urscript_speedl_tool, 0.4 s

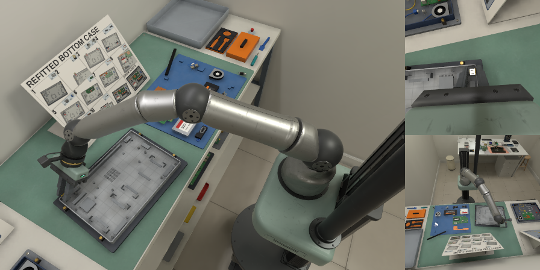R -430 851 371, -35 79 -51, -82 1 58, 20. Base. Camera 891, 1 82 58, 100 -1 0

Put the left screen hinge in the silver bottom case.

speedl(in_tool([0.005, 0.000, -0.010, 0.00, 0.01, 0.00]), a=5)
rq_move(209)
set_base([0.000, 0.000, 0.000])
